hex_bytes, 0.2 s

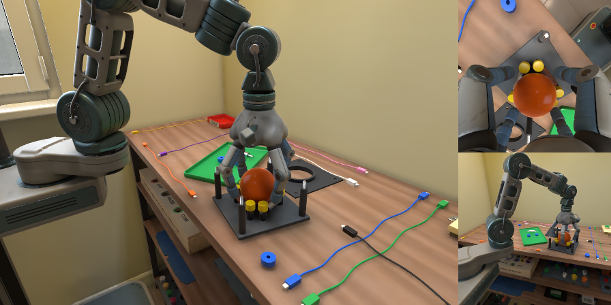R 51 278 501, 0 100 0, -49 0 87, 95, tips 0 -58 158, 57 0 158, 0 57 158, -58 0 158. Base. Camera 345, -1 38 92, 100 3 0

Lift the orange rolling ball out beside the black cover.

8008008008008008008B28008A280375F80080080075A8008A2800800800800800
